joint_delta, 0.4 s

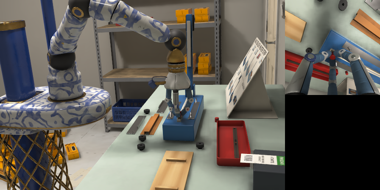R joints 46 49 49 91 -41 60 -75, 555 -120 967, 0 0 -100, -1 100 0, 9, tips 0 -12 146, 11 5 145, -12 7 145. Torso joints 594. Base. Camera 764 -1236 1367, -28 92 -28, 96 27 -7

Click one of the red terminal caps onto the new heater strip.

R496509492503493488504491t500517490i479489486m522487484 B500500500
